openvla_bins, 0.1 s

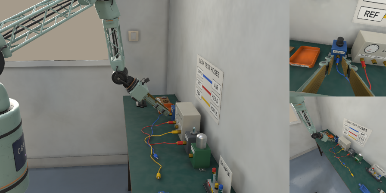R 116 83 1736, 75 60 28, 10 32 -94, 36. Base. Camera 708, 1 -95 -32

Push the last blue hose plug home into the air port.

124 124 125 128 129 129 53 128 128 128
